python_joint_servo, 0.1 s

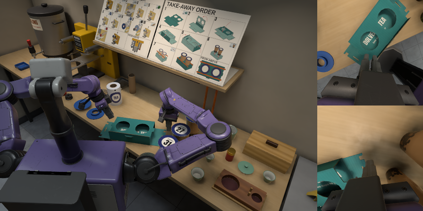R joints 136 70 46 115 68 104 -159, 444 -336 46, 0 -5 -100, -25 -97 5, 0. L joints 126 27 76 108 -38 -77 27, 423 -32 148, 10 -31 -95, -95 -33 1, 10. Torso joints 573. Base. Camera -397 -297 867, 78 2 -62, 3 -100 1
right.servo_j([2.382, 1.222, 0.799, 2.011, 1.192, 1.822, -2.783])
right.gripper.move(0.000)
left.servo_j([2.193, 0.465, 1.335, 1.876, -0.662, -1.349, 0.466])
left.gripper.move(0.010)
torso.move(0.573)
base.move(0.000, 0.000, 0.000)

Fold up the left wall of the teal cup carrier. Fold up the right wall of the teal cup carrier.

right.servo_j([2.360, 1.275, 0.788, 2.038, 1.201, 1.763, -2.854])
left.servo_j([2.261, 0.460, 1.219, 1.828, -0.646, -1.380, 0.681])
left.gripper.move(0.006)
